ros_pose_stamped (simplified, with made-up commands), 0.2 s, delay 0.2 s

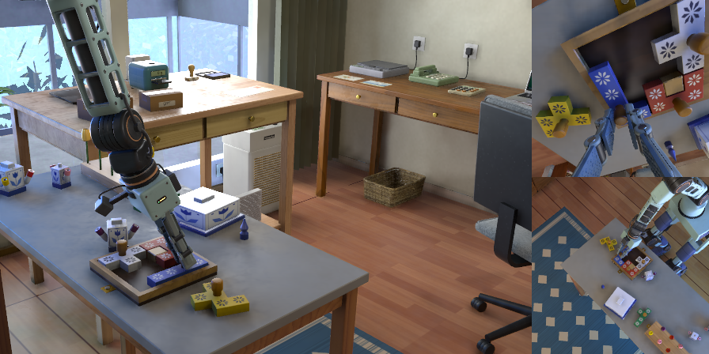R 472 -14 53, 39 2 -92, -8 100 -2, 19. Camera 68 -995 602, 48 81 -35, 86 -50 2
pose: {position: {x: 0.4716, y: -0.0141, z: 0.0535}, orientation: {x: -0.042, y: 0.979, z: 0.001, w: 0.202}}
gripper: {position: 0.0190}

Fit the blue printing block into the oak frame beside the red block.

pose: {position: {x: 0.4714, y: -0.0137, z: 0.0519}, orientation: {x: -0.043, y: 0.979, z: 0.001, w: 0.202}}
gripper: {position: 0.0372}
